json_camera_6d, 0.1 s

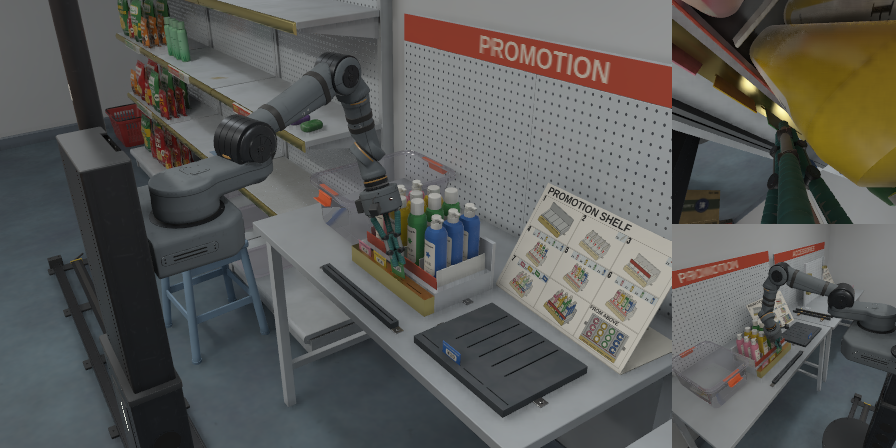R 162 96 1701, 28 95 15, 86 -31 41, 6. Base. Camera 944, -5 -89 -45
{"arm": {"position": [0.162, 0.096, 1.701], "rotation": [-0.432, -0.012, 0.902, 0.858, -0.315, 0.406], "gripper": 0.006}, "base": [0.000, 0.000, 0.000]}

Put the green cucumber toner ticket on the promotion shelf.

{"arm": {"position": [0.158, 0.100, 1.701], "rotation": [-0.435, -0.009, 0.900, 0.858, -0.308, 0.412], "gripper": 0.000}, "base": [0.000, 0.000, 0.000]}
